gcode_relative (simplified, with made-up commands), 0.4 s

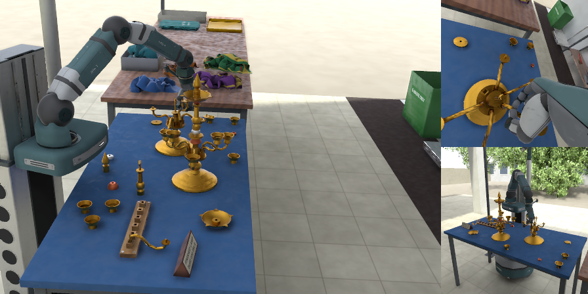R 279 545 184, -23 -39 -89, 42 79 -45, 0, tips 18 36 106, 19 53 108, 7 45 63. Base. Camera 1007 -1254 931, -26 87 -42, 95 31 4

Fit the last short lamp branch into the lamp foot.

G91 G1 X0.8 Y0.3 Z-9.8 A0.0 B0.0 C1.5 S0.0
